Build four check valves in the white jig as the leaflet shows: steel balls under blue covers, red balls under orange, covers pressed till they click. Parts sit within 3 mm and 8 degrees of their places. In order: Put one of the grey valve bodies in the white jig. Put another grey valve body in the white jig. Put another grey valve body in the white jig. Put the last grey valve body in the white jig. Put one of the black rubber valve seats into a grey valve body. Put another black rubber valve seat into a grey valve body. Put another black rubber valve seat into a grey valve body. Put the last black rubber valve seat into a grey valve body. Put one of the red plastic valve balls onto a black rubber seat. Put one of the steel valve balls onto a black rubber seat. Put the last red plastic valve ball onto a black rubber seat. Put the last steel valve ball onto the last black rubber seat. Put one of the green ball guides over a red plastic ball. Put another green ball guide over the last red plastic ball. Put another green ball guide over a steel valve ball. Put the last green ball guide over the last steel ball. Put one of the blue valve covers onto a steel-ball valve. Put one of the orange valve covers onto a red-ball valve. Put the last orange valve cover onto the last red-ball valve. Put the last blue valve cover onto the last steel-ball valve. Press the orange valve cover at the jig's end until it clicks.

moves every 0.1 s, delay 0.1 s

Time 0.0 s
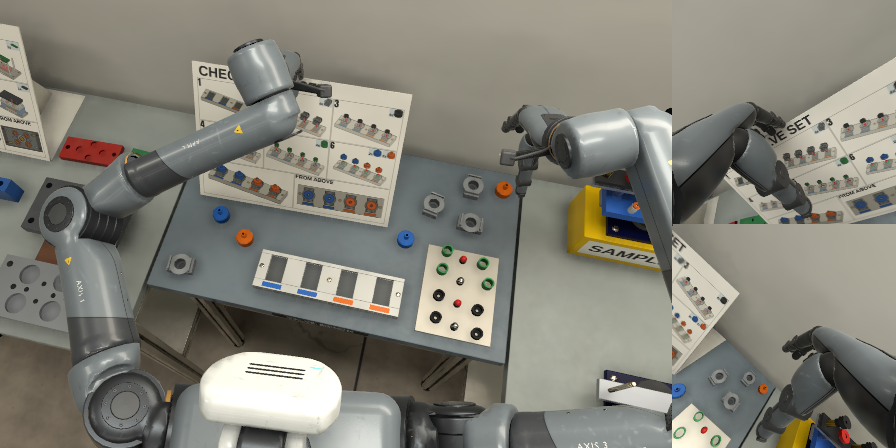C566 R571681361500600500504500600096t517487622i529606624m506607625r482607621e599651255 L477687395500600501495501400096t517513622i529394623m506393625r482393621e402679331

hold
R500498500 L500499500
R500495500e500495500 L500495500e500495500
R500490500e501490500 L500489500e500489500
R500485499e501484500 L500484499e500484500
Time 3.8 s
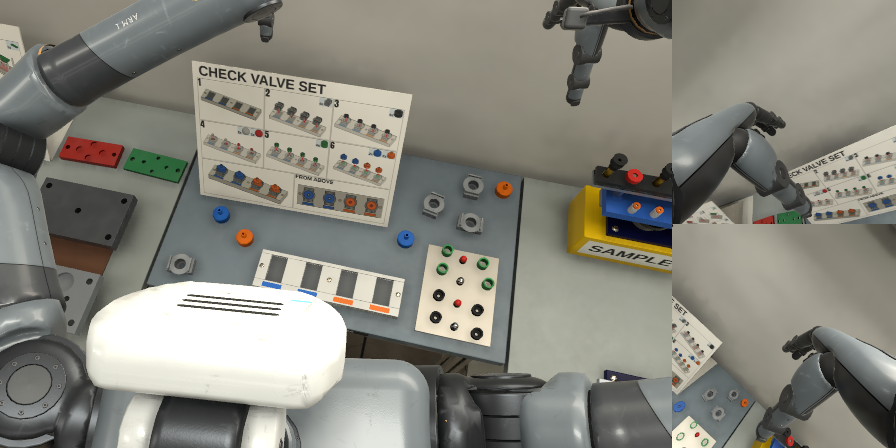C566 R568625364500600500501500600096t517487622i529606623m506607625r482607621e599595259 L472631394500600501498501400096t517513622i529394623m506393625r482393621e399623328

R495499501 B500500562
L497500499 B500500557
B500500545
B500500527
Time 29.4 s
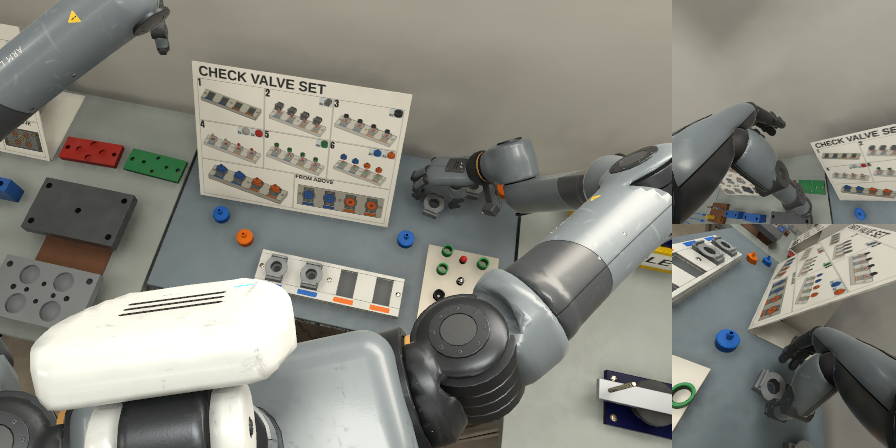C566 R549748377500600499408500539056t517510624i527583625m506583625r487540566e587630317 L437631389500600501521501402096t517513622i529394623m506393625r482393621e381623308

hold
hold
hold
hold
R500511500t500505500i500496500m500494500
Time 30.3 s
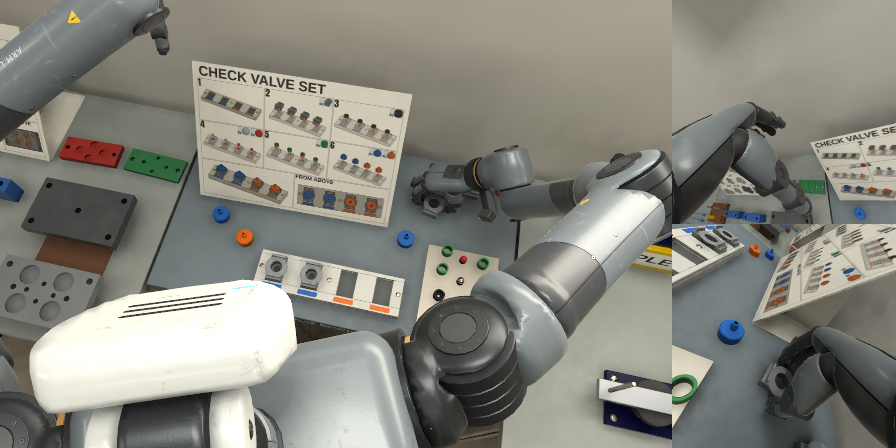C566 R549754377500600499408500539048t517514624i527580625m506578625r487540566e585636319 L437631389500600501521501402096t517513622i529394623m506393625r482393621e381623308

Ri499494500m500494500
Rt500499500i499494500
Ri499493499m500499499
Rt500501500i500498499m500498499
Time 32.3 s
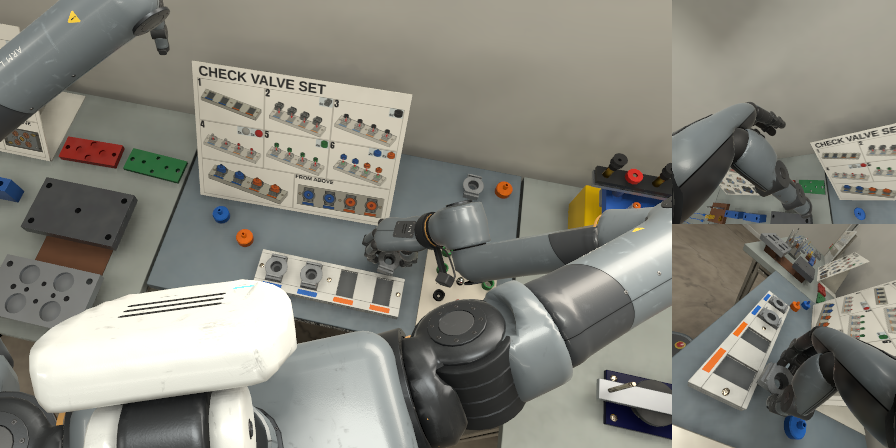C566 R519743340500600501403499526037t517517624i526572625m506570624r487542557e595630304 L437631389500600501521501402096t517513622i529394623m506393625r482393621e381623308

R462503484500496501500
R471504488500497501500
R482505492
R491504495
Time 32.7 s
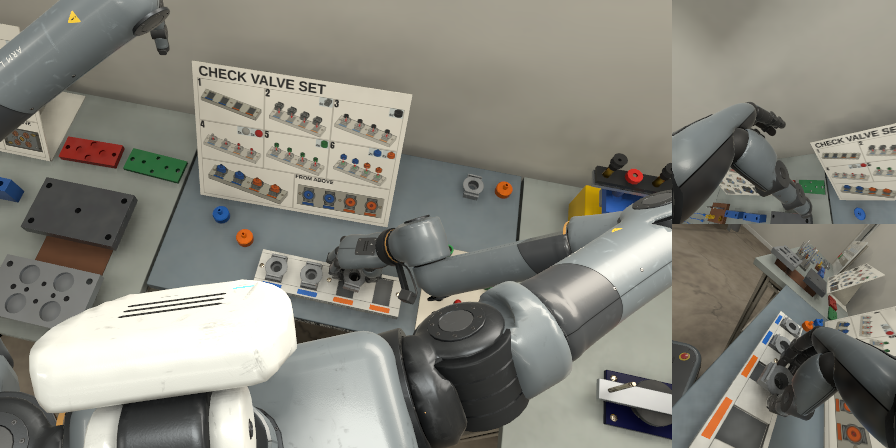C566 R503744332499600501402499521037t517517624i526572625m506570624r487542557e593638308 L437631389500600501521501402096t517513622i529394623m506393625r482393621e381623308

hold
hold
hold
R500503501500496500500
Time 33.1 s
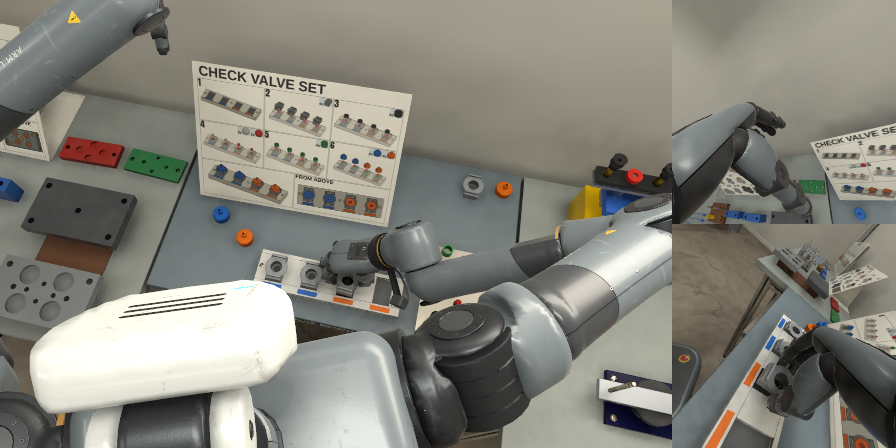C566 R501745331499600501402499521037t517517624i526572625m506570624r487542557e592641308 L437631389500600501521501402096t517513622i529394623m506393625r482393621e381623308

R500507502500494500500
R499507501500496500500
R500506500
R500505500
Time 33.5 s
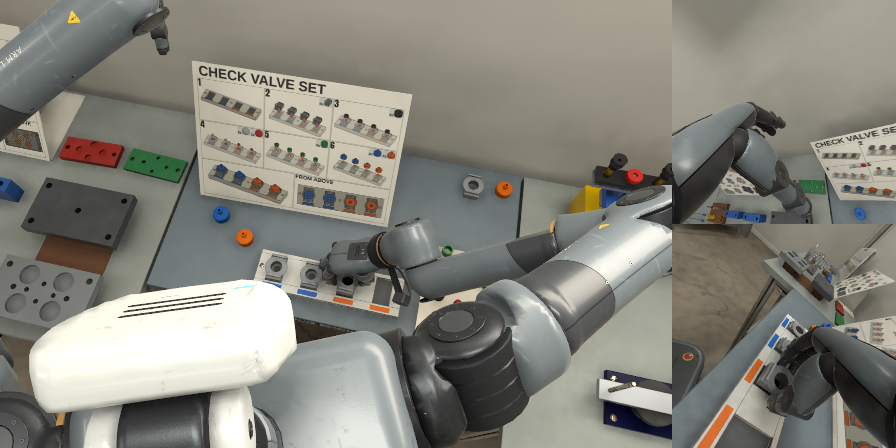C566 R501748331499600501401499515037t517517624i526572625m506570624r487542557e591641311 L437631389500600501521501402096t517513622i529394623m506393625r482393621e381623308

R500504499
R500503499
Rt501514497i500493499m500495498r500501500
hold
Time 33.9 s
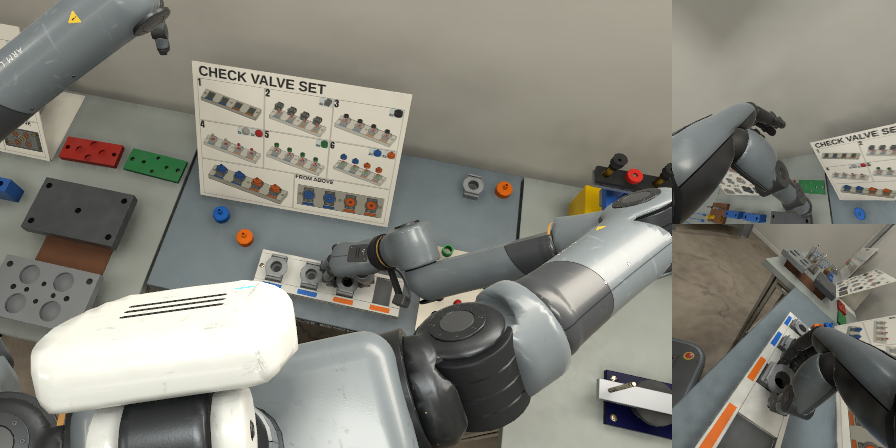C566 R501749331499600501401499515035t516518624i526571624m506568624r487542557e591643311 L437631389500600501521501402096t517513622i529394623m506393625r482393621e381623308

hold
R500500500500499500500t501507500i500497500m500498500
Rt500500501i500501500m500500501r500499500
Rt500499500i500501500m500501500
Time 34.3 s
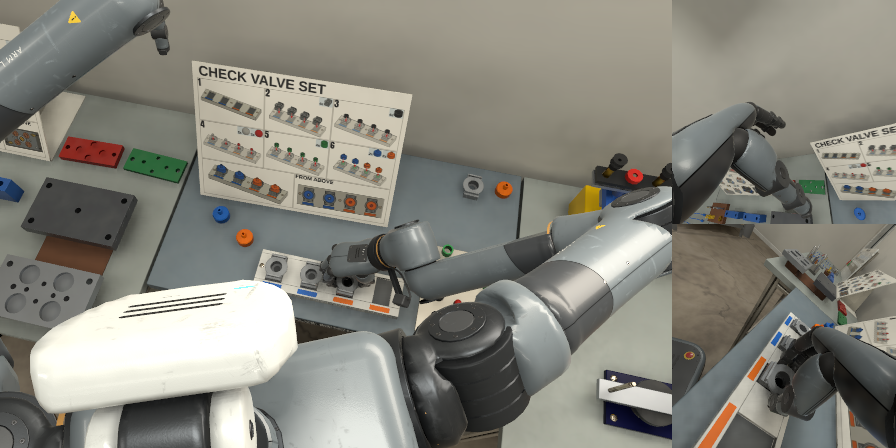C566 R501750331499600501401499514035t516518623i526571625m506568624r486543556e590642311 L437631389500600501521501402096t517513622i529394623m506393625r482393621e381623308

R500500500500501500500t500499500i500502500m500502500
Rt500498500i500502500m500503500
R500499500t500498500i500503500m500503500
R500494500t501492500i501508500m500511500r500499504
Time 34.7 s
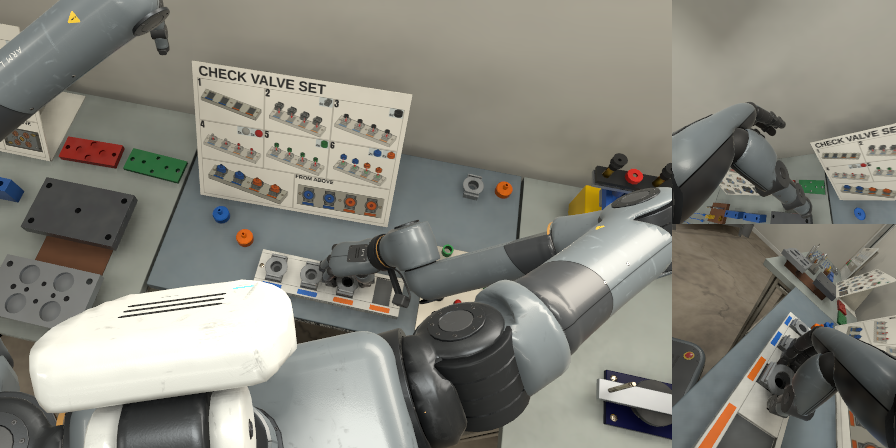C566 R501749331499600501401499515040t516515624i526573625m506571624r487542557e590643311 L437631389500600501521501402096t517513622i529394623m506393625r482393621e381623308

R500489500t501495500i501508500r500498506
R499487500t501498500m500508500r500499508
R499487500t500501500
R500492499r500500504
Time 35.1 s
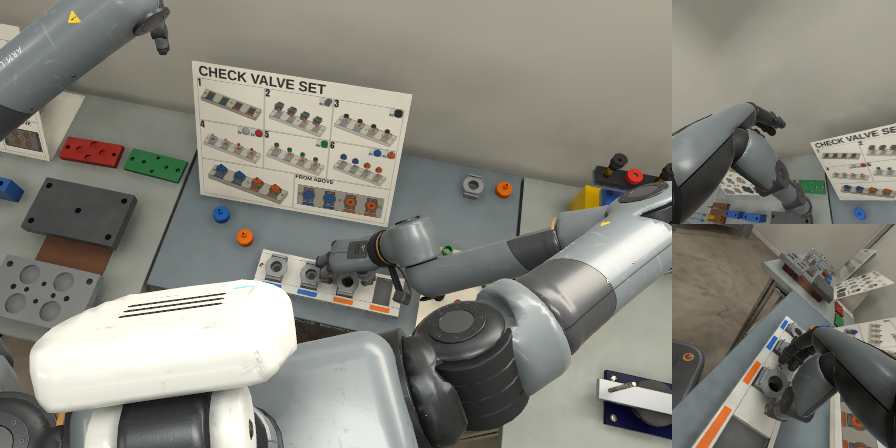C566 R501745331499600501401499515054t517511624i527581625m506581624r487540563e591639311 L437631389500600501521501402096t517513622i529394623m506393625r482393621e381623308

Rm500501501
hold
Rm500501500r500500501
R499499501t500503500i500497500m500497500
R494497502500502500500t500509500i499492500m500491500
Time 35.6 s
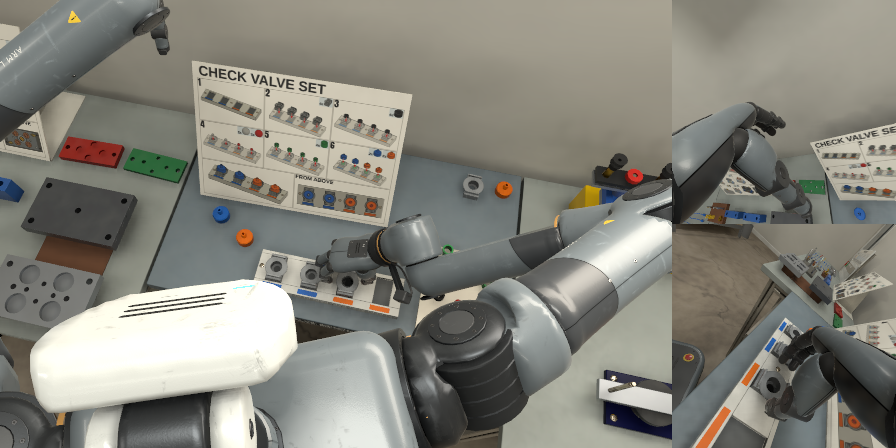C566 R501744331499600501401499515054t517511624i527581625m506582625r487540566e591637311 L437631389500600501521501402096t517513622i529394623m506393625r482393621e381623308

R488497502500503500500t500512500i499488500m500488500
R488500502500503500500t500511500i499489500m500488500
R492503502500503500500t500504500i500495500m500494500
R496506501t500503500i500497500m500497500
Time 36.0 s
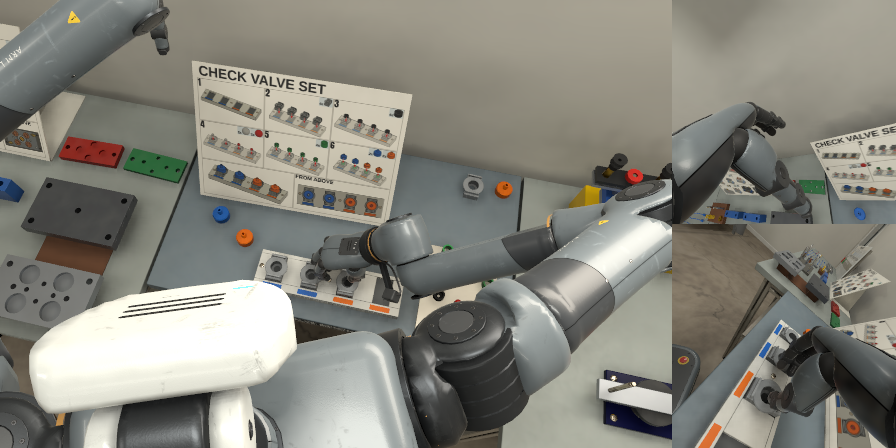C566 R497743332499600501402499519030t517523624i526569625m506569625r487540567e590640312 L437631389500600501521501402096t517513622i529394623m506393625r482393621e381623308

R499506501t500501500
R500504500t500506499i500496499m500496499r500500499
R500503500t500502500i500499500m500499500r500499500
R500506500r500500501
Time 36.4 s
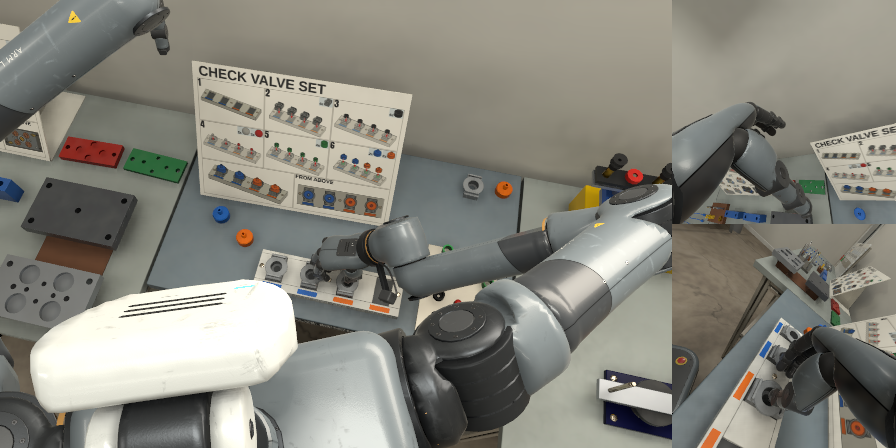C566 R496745333499600501402499520024t517526624i525567624m506566624r487540566e590643312 L437631389500600501521501402096t517513622i529394623m506393625r482393621e381623308

R500510499r500500501
R500508498
R500503498
R499501496
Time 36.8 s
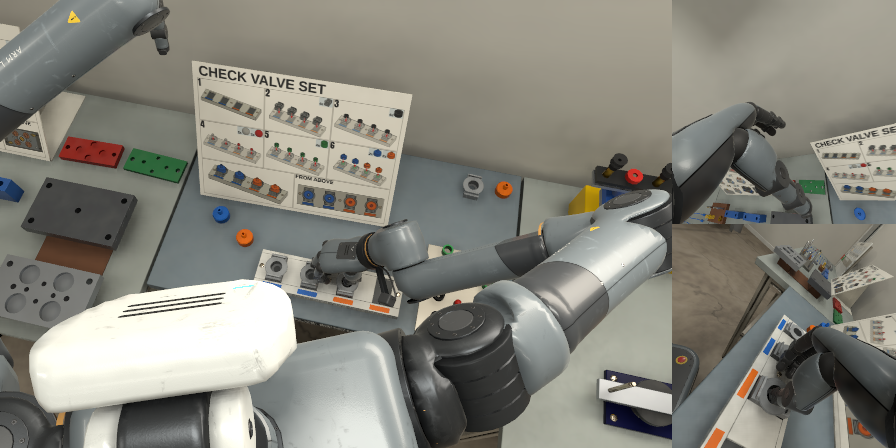C566 R496748332499600501402499520025t517526624i525567625m506567625r487540567e589645312 L437631389500600501521501402096t517513622i529394623m506393625r482393621e381623308

R499499496
R499493498
R502487501
R510484502
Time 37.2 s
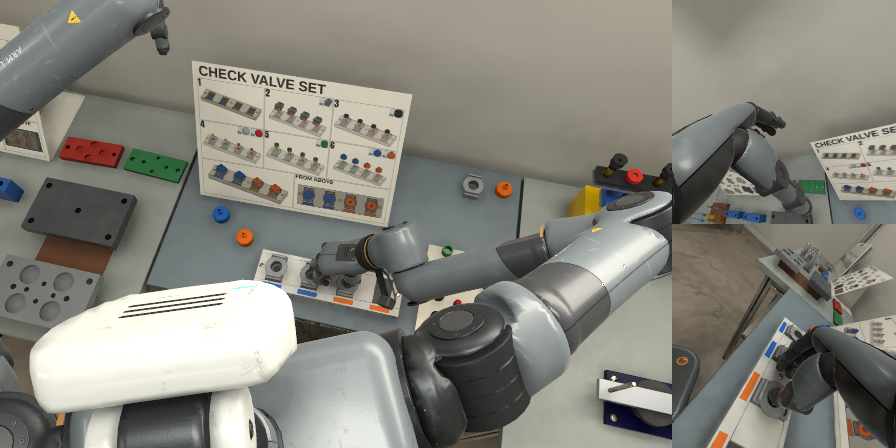C566 R496747331499600501402499520025t517526624i525567625m506567625r487540567e590645311 L437631389500600501521501402096t517513622i529394623m506393625r482393621e381623308

R517484500
R513489500
R505497499
hold
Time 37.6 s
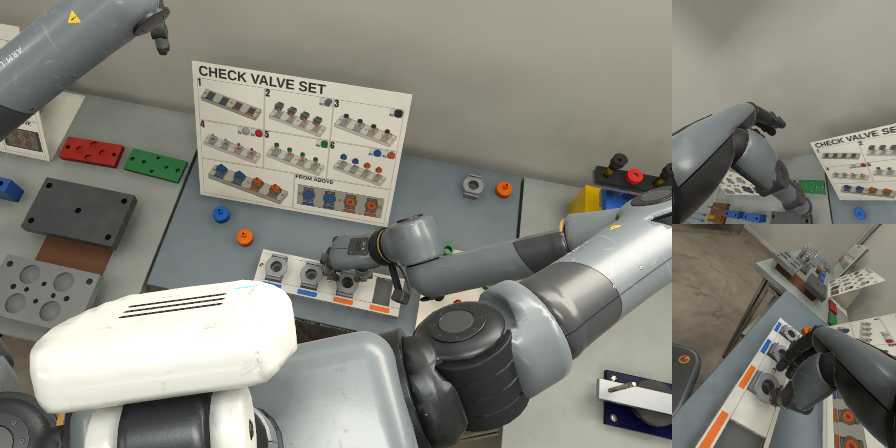C566 R501741332499600501402498520025t517526624i525567625m506567625r487540567e593637309 L437631388500600501521501402096t517513622i529394623m506393625r482393621e381623308

hold
hold
Re502504496
Re504507492
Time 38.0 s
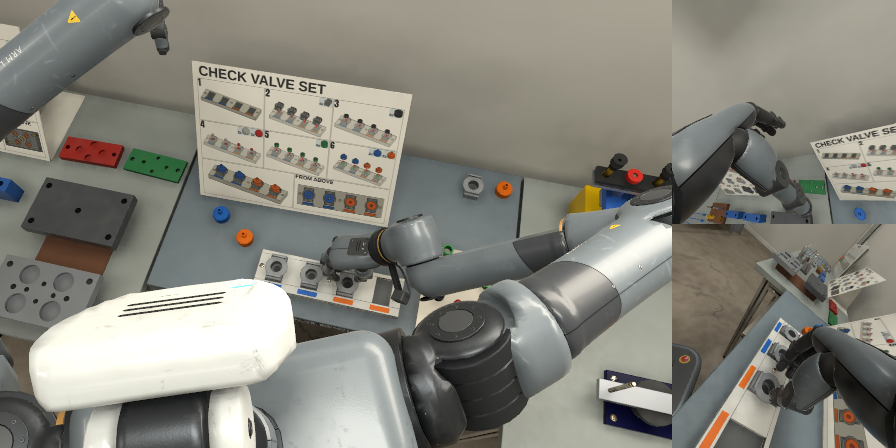C566 R501741332499600501402499520025t517526624i525567625m506567625r487540567e593637309 L437631389500600501521501402096t517513622i529394623m506393625r482393621e381623308

R501500499e505510489
Re506510488
R500500499e505511488
R500500499500499499500e506512486
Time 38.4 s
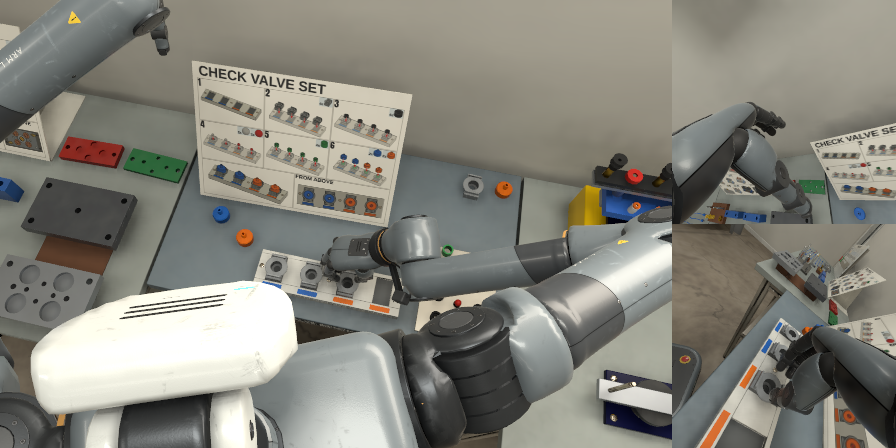C566 R501741332499600501402498520025t517526624i525567625m506567625r487540567e595641305 L437631389500600501521501402096t517513622i529394623m506393625r482393621e381623308

Re505515485
Re505515484
R499500499e504516484
R499500499e504517482
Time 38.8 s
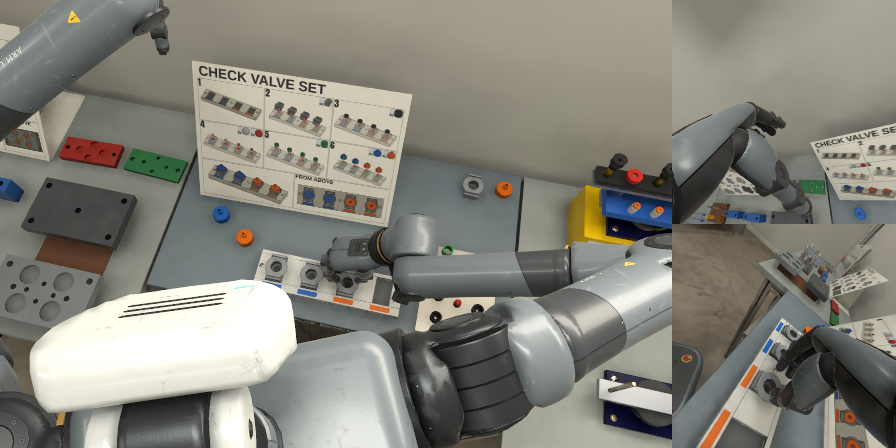C566 R501741332499600501402499520025t517526624i525567625m506567625r487540567e597647298 L437631389500600501521501402096t517513622i529394623m506393625r482393621e381623308

R500500499500500500500e502517483
Re501510490
hold
hold
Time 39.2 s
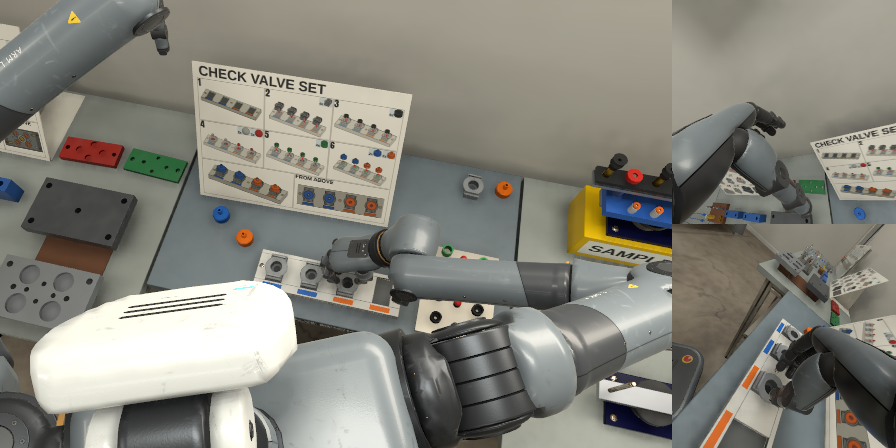C566 R501741331499600501402499520025t517526624i525567625m506567625r487540567e598653292 L437631389500600501521501402096t517513622i529394623m506393625r482393621e381623308

R501500502t500501500
R510500509500501500500t500495500i501505500m500506500
R521500517500502500500t500489500i501511500m500511500
R531501525500503500500t500485500i501515500m500515500
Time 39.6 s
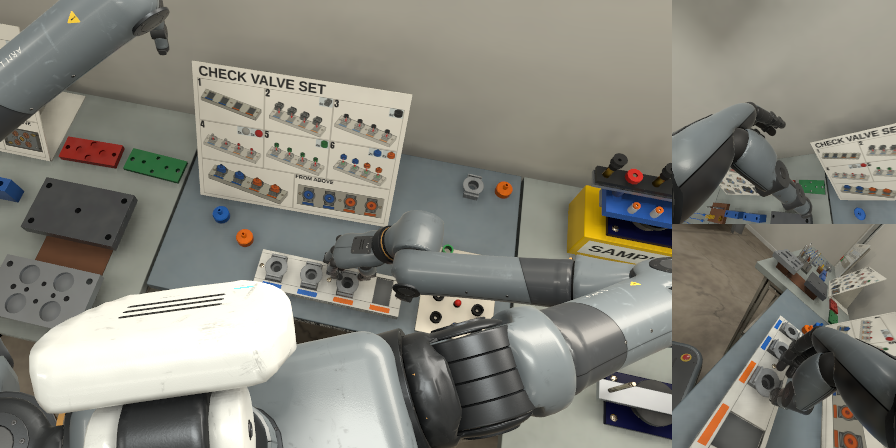C566 R504741334499600501402499521029t517524624i526570625m506570625r487540567e598652293 L437631389500600501521501402096t517513622i529394623m506393625r482393621e381623308

R538501531500504500500
R542501534500504500500
R543501534500504500500
R542500534500504500500
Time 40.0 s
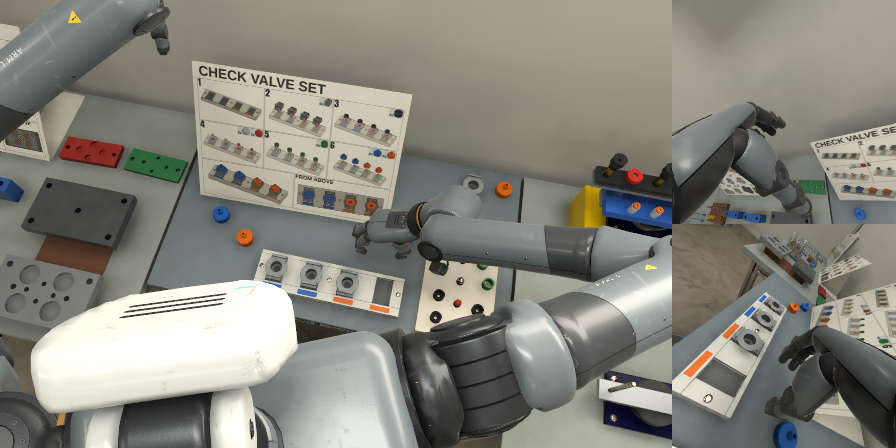C566 R521742348499600501403499526055t517511624i527583625m506583625r487540567e599641296 L437631389500600501521501402096t517513622i529394623m506393625r482393621e381623308

R542500534500504499500
R541500534500503500500
R541501533499503500500
R542501534499504500500
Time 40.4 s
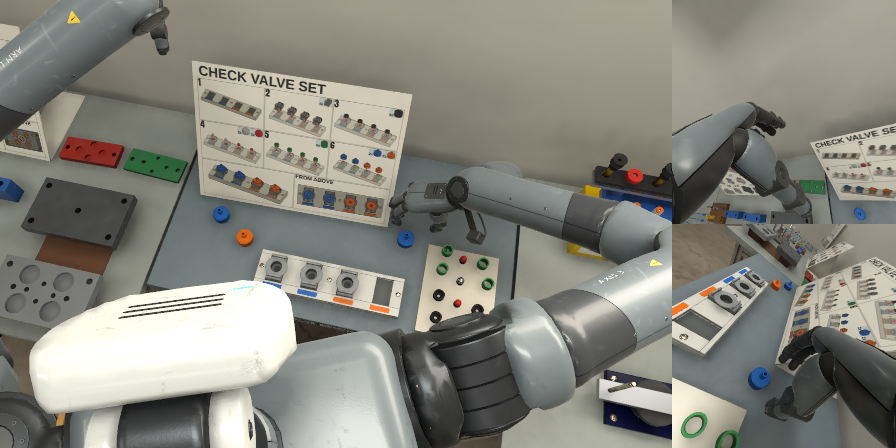C566 R539743363499600501405499531055t517511624i527583625m506583625r487540567e598638297 L437631389500600501521501402096t517513622i529394623m506393625r482393621e381623308

R542501534500504500500
R541501534500504500500
R541501534500504499500
R540503533501504499500
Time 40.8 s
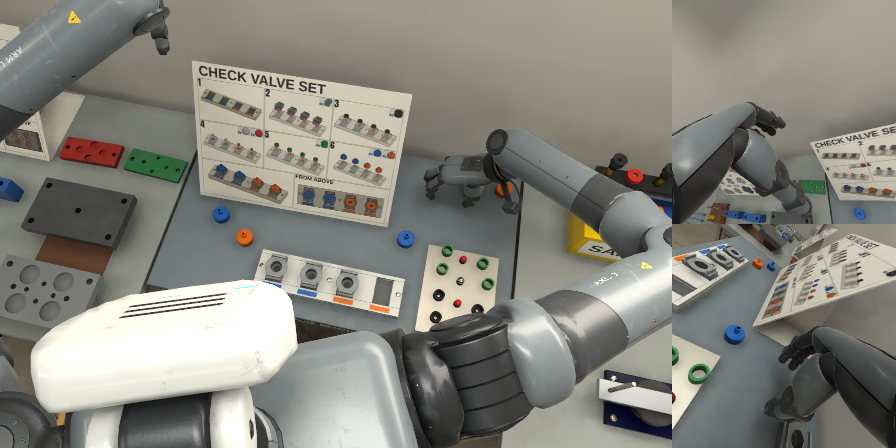C566 R558744378499600500407500537055t517511624i527583625m506583625r487540567e597644299 L437631389500600501521501402096t517513622i529394623m506393625r482393621e381623308

R537506530501503499500e487518517
R526510521500503500500
R515512512
R507508505
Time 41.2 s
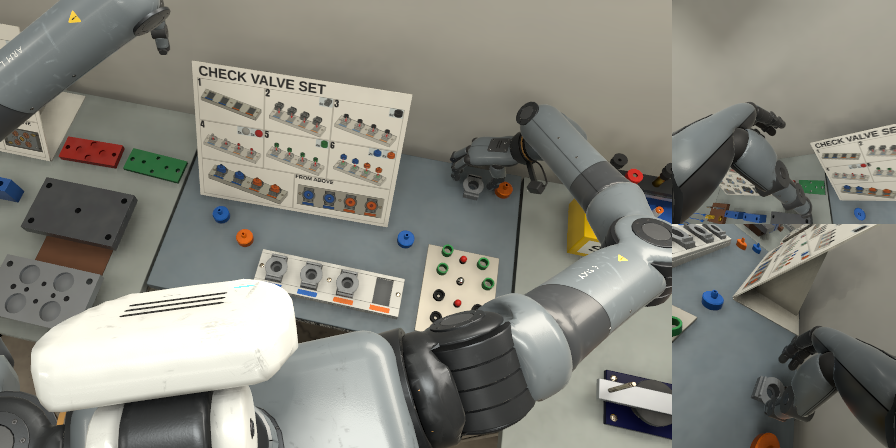C566 R571748389499600500409500541055t517511624i527583625m506583625r487540567e591652306 L437631389500600501521501402096t517513622i529394623m506393625r482393621e381623308

R502502501
hold
hold
hold
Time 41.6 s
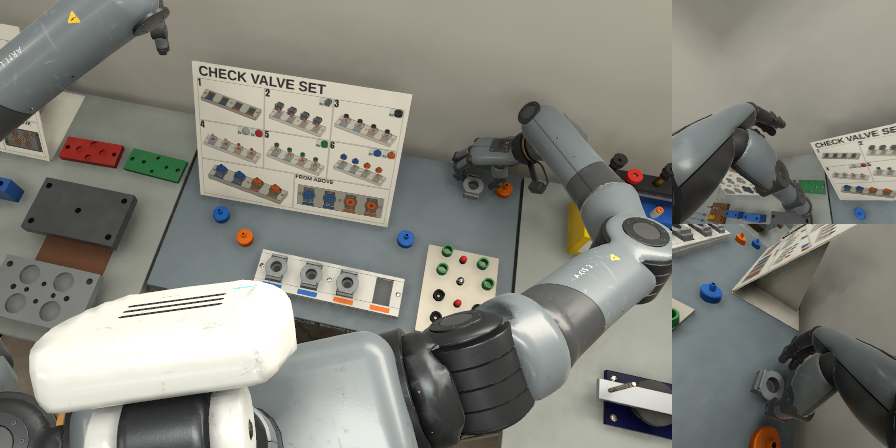C566 R572749389500600500409500541055t517511624i527583625m506583625r487540567e590654307 L437631389500600501521501402096t517513622i529394623m506393625r482393621e381623308

hold
R500511499t500506500i500495500m500495500
R500521499
R499516499t500506500m500495500
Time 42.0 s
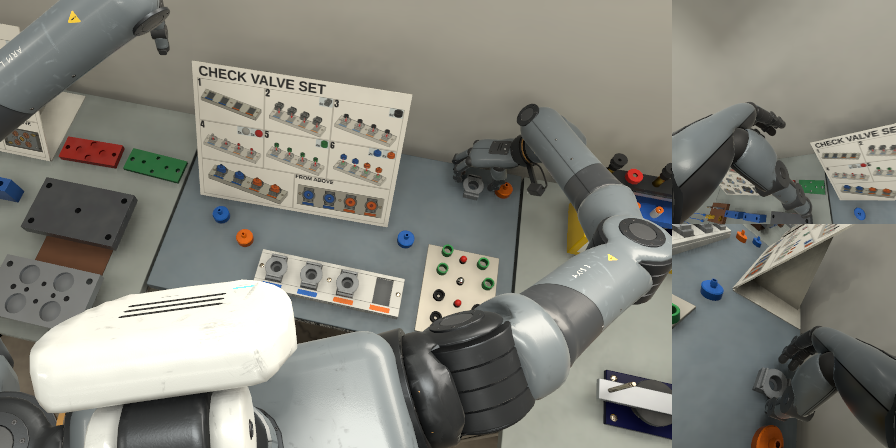C566 R572752389500600500409500541051t517513624i527581625m506581625r487540567e589656307 L437631389500600501521501402096t517513622i529394623m506393625r482393621e381623308

Rt500504500i500495500m500495500
Rt500504500i500495500m500495500
Rt500504500i500495500m500495500
Rt500500499i499495500m500498500
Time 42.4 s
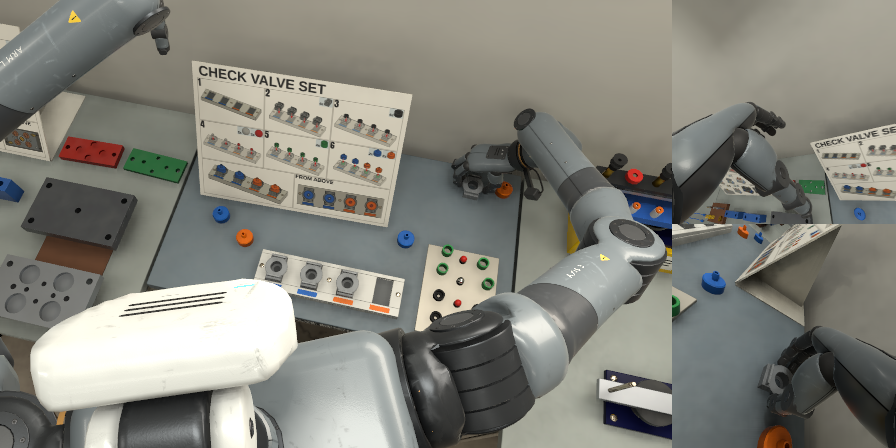C566 R572755389500600500409500541041t517518624i526575625m506575625r487540567e588658308 L437631389500600501521501402096t517513622i529394623m506393625r482393621e381623308

Rt500504499i500498499m500498499r500500499
Rt501509498i500497499m500496498r500500497
Rt501515498i500496499m500495498
R500495500i500495500m500495499r500500497
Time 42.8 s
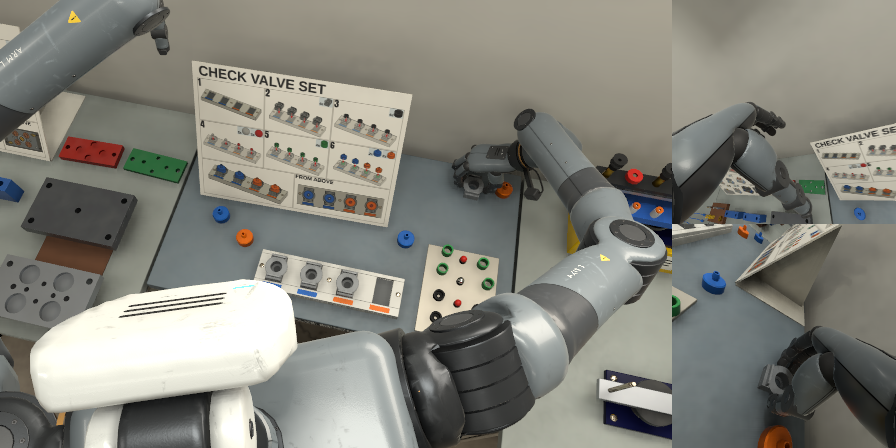C566 R572755389500600500409500541039t517518623i526574624m506574624r487540565e588658308 L437631389500600501521501402096t517513622i529394623m506393625r482393621e381623308

R499489498i500494499m500494499r500500497
R491486489i499493499r500500497
R481485478m500493498r500500497
R472488467500499500500r500500497
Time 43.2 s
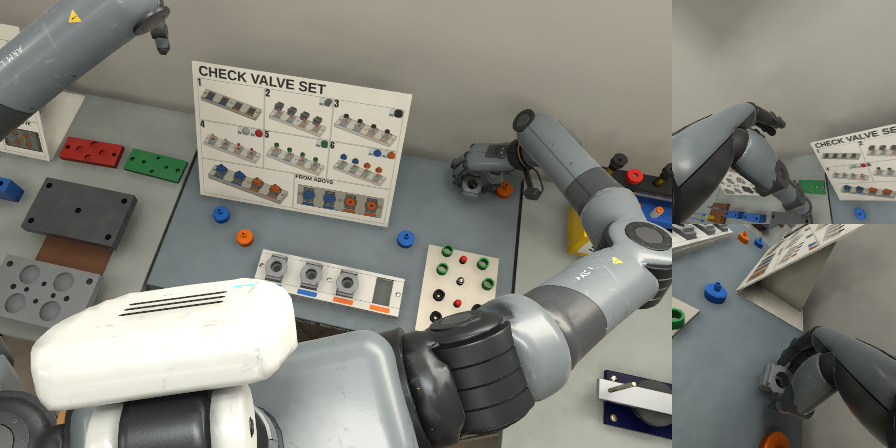C566 R571751388500600500409500541038t517520623i526574625m506574625r487540562e591655306 L437631389500600501521501402096t517513622i529394623m506393625r482393621e381623308

R467492460e516469482
R464495458500499500500r500501497
R464495458
R463495458
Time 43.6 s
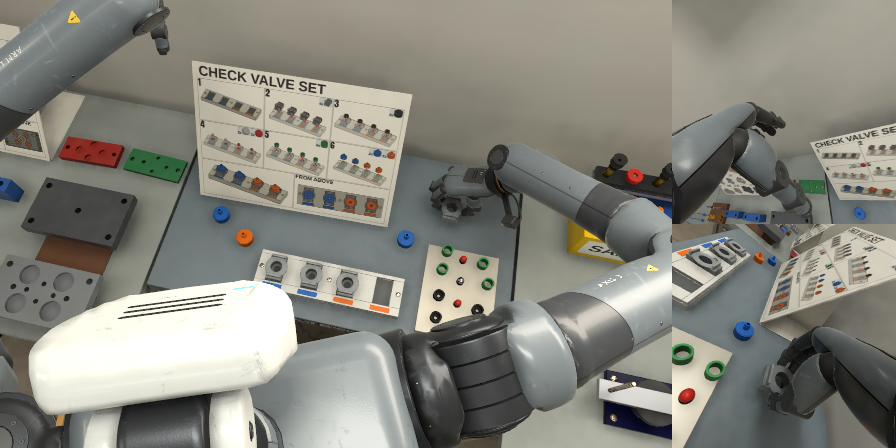C566 R555746369501600501408500540038t517519624i526574625m506574624r487541558e598642298 L437631389500600501521501402096t517513622i529394623m506393625r482393621e381623308

R465495459499499501500r500501499
R466496461
R468496462500499500500
R469496464
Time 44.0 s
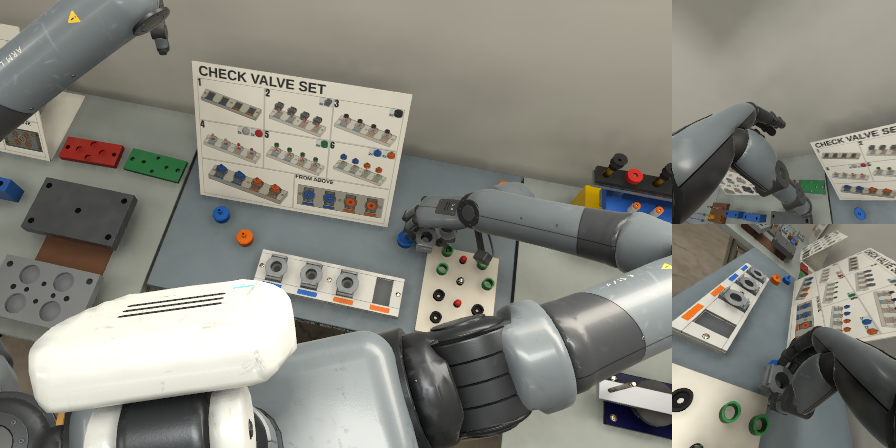C566 R540744352500600501408500539038t517519624i526574625m506574624r487542557e600633294 L437631389500600501521501402096t517513622i529394623m506393625r482393621e381623308

R469496466500499500500e505505485
R469497466500498501500e507516479
R469499464
R472503468
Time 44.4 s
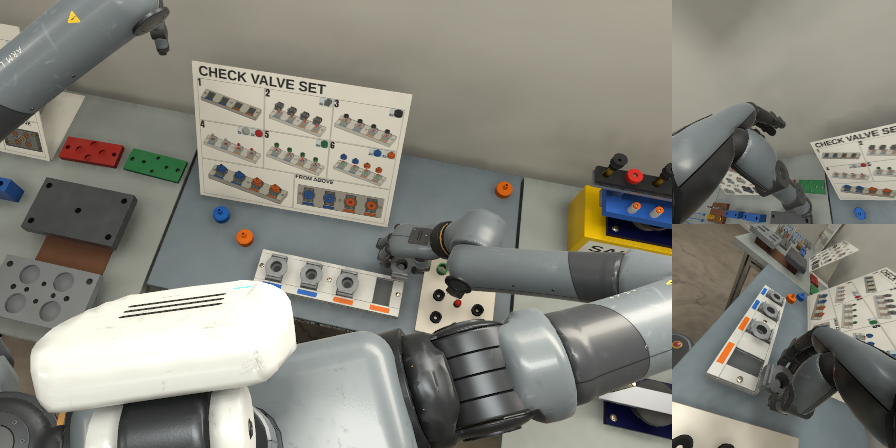C566 R527742336499600501407499537038t517519624i526574625m506574624r487542557e602634287 L437631389500600501521501402096t517513622i529394623m506393625r482393621e381623308

R481508478
R489509488500499500500
R496506496
R499502500
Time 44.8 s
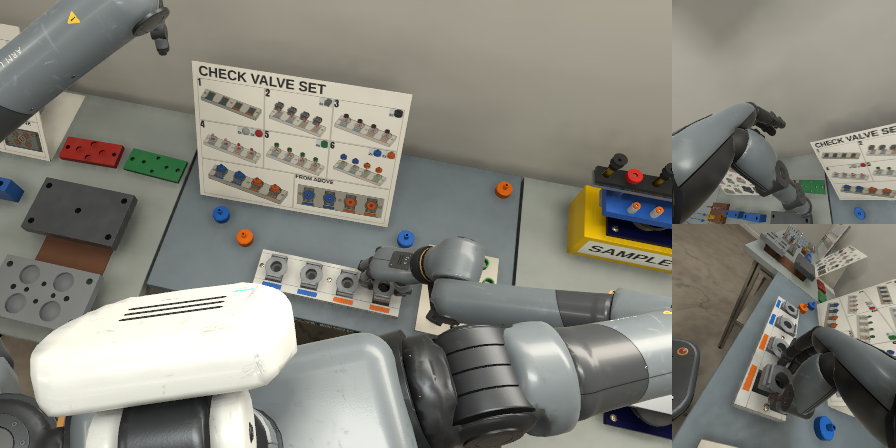C566 R519745328499600501407499537038t517519624i526574625m506574624r487542557e603644280 L437631388500600501521501402096t517513622i529394623m506393625r482393621e381623308

R500500500
hold
R500501499
R500505499500501500500
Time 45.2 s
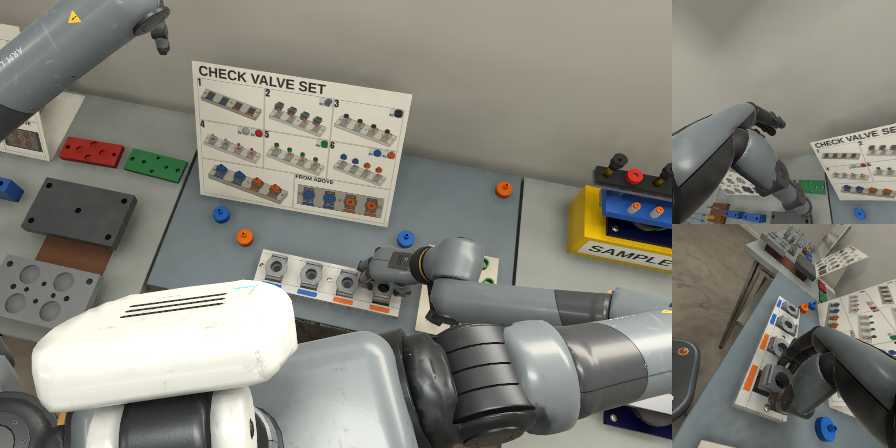C566 R520745328499600501407499537038t517519624i526574625m506574624r487542557e603644280 L437631389500600501521501402096t517513622i529394623m506393625r482393621e381623308

R501507500
R501506500
R500505500
R500505500
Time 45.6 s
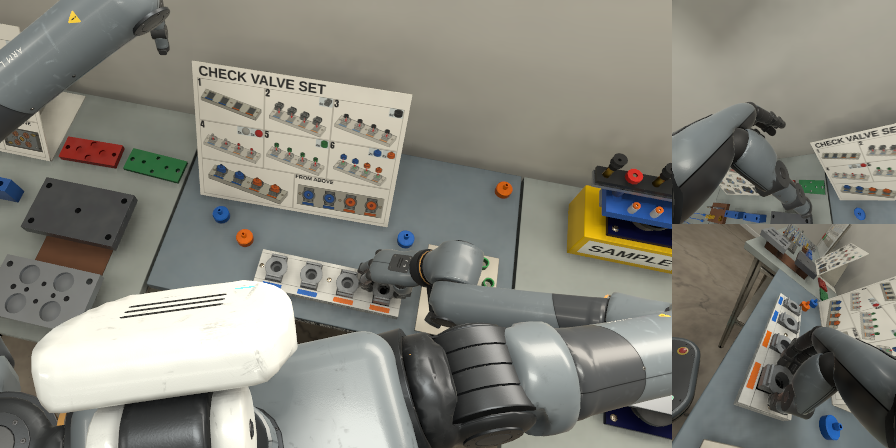C566 R520748328499600501407499538038t517519624i526574625m506574624r487542557e603647279 L437631389500600501521501402096t517513622i529394623m506393625r482393621e381623308

R500505500
hold
hold
hold
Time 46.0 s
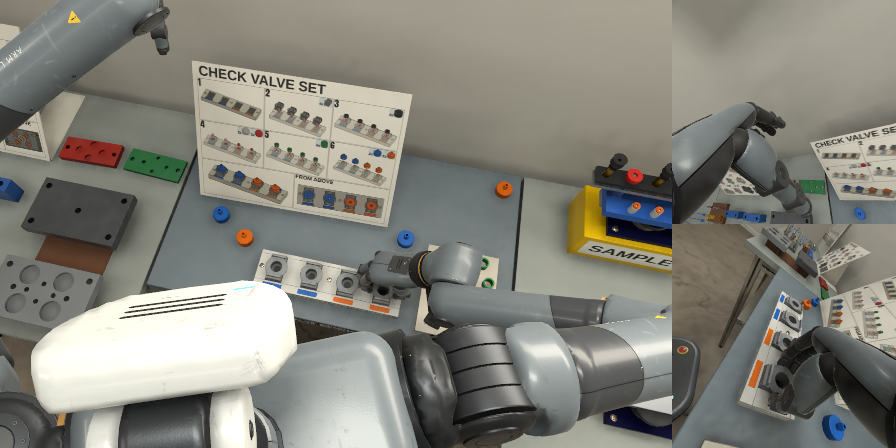C566 R520749328499600501407499538038t517519624i526574625m506574624r487542557e602648279 L437631389500600501521501402096t517513622i529394623m506393625r482393621e381623308

Rt501508499i500496499m500496499
Rt500501500i500499500m500499500
Rt500499500i500501500m500501500
Rt500499500i500502500m500502500
Rt500498500i500502500m500502500
R500499500t500498500i500503500m500503500
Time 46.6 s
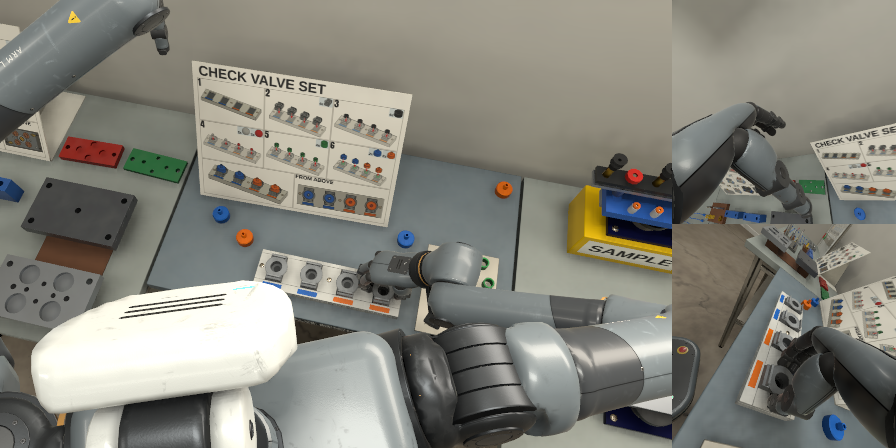C566 R520749328499600501407499538041t516517624i526575625m506575625r487542557e602648279 L437631389500600501521501402096t517513622i529394623m506393625r482393621e381623308

R500494500t500494500i501506500m500506500r500499503
R500488500r500499505
R499483499r500499505
R499481500r500499506
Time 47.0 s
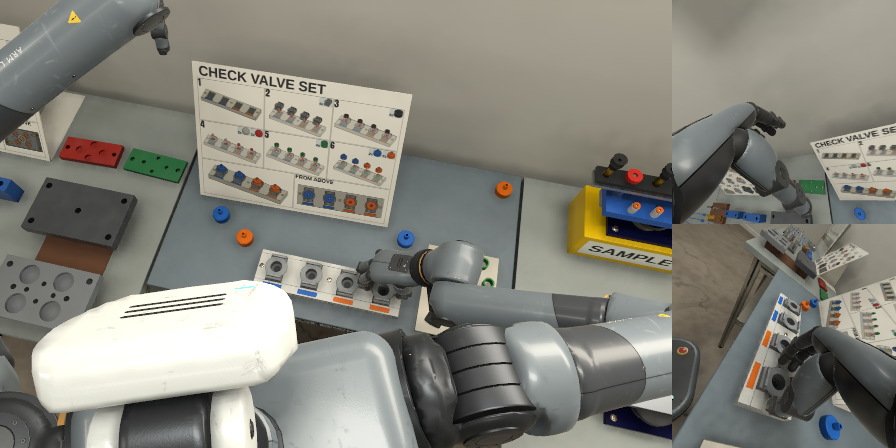C566 R520747328499600501407499538051t516513624i527580625m506581625r487541560e603646279 L437631389500600501521501402096t517513622i529394623m506393625r482393621e381623308

R499487500r500499505
hold
hold
R501500500
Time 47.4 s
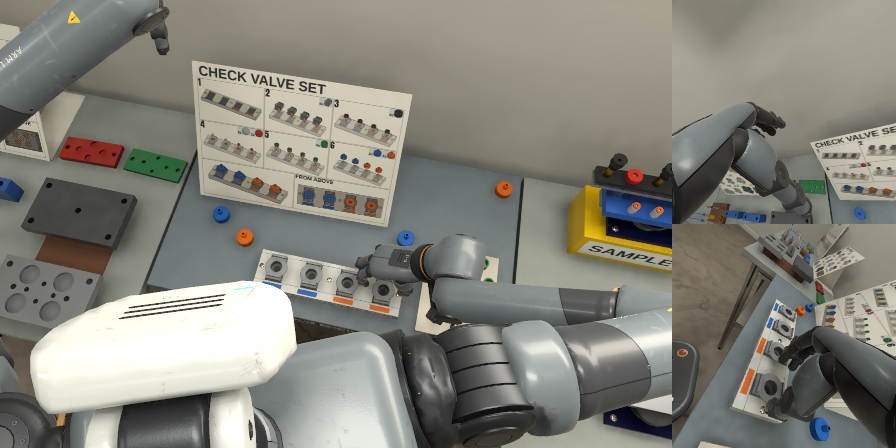C566 R519741328499600501407499538054t516511624i527582625m506582625r487540566e603641280 L437631389500600501521501402096t517513622i529394623m506393625r482393621e381623308

hold
Rt500498500i500504501m500496498
Rt500490501i501511502m500482489
Rt501482500i502518501m500468472
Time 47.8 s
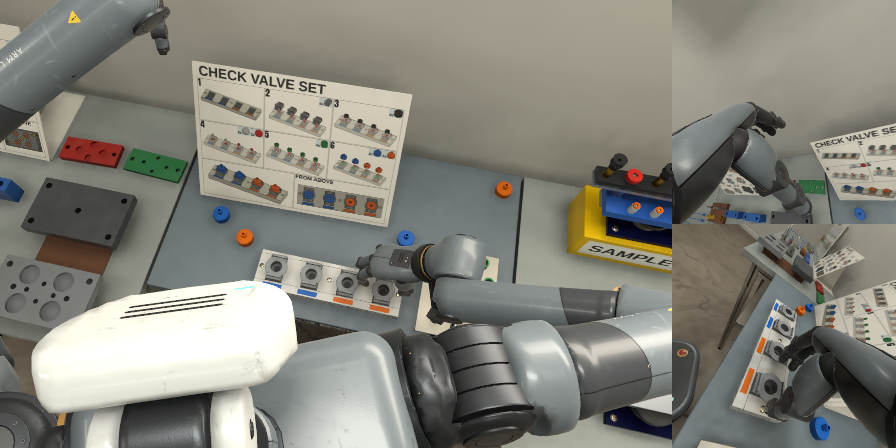C566 R520741328499600501407499538055t516511624i527584625m506580624r487540566e603641280 L437631389500600501521501402096t517513622i529394623m506393625r482393621e381623308

Rt501479498i502519498m500468459
Rm500482464
Rt500492498m500493478
hold
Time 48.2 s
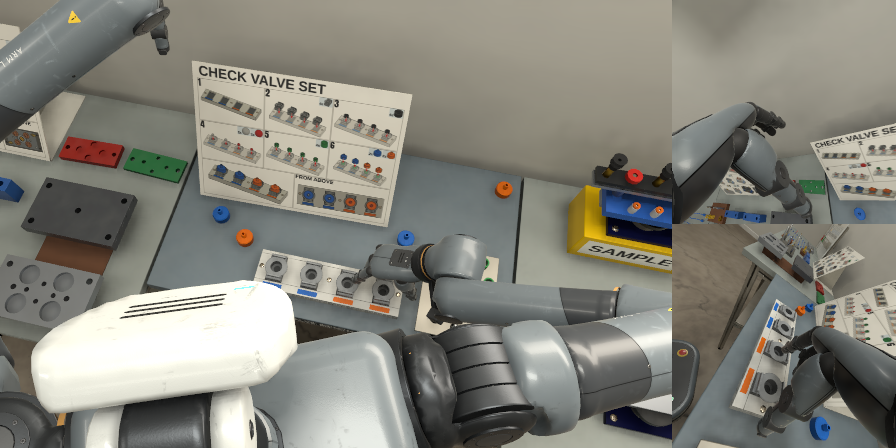C566 R520741328499600501407499538069t517489623i529605624m506545581r487540566e603641280 L437631389500600501521501402096t517513622i529394623m506393625r482393621e381623308

Rm500498496
Rm500499498
R502500497500499500500t500504501i500496501
R509499489500497500500t500509501i499490501
